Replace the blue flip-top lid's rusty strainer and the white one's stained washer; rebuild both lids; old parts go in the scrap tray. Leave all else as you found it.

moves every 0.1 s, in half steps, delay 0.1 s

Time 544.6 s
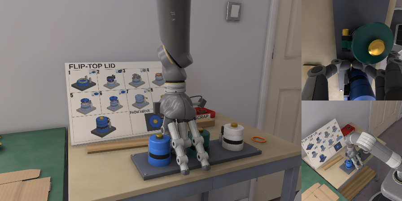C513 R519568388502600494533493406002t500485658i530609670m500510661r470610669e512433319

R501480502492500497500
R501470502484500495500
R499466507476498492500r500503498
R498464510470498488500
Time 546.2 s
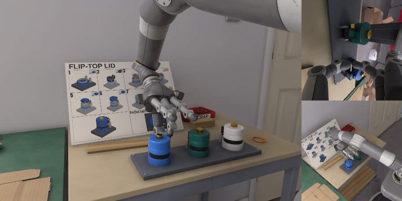C513 R515557390525570433524428434002t500485658i530608670m500510661r470614666e515464350

R499502498
R496500497498498501500
R494500496
R492500497500500500500
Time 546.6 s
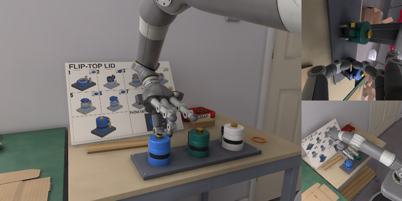C513 R514557390526569433525428435002t500485658i530608670m500510661r470614666e514465350

R494500496
R495500498
hold
hold
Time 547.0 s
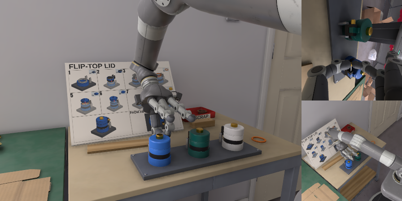C513 R513557389526569433525428435002t500485658i530608670m500510661r470614666e514465349

hold
R495500498
R488500495
R486500494
R484498495
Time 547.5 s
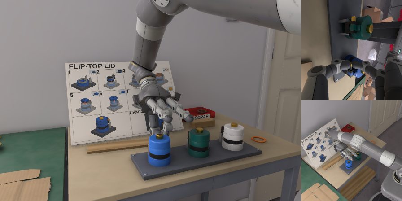C513 R511557388526569433525428435002t500485658i530608670m500510661r470614666e513465349

R487498496
R492500497
R495500498
Rt500502499i500505497m500497498
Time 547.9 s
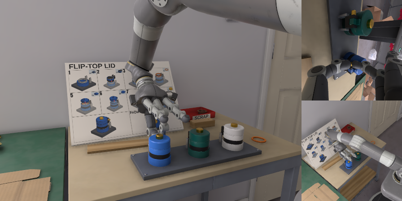C513 R509557388526569433525428435002t500485658i530608670m500510661r470614666e513465348

Rt500501500i500502499m500499500
Rt500499500i500499500m500501500
Rt500498500i500498501m500503500
Ri500498501
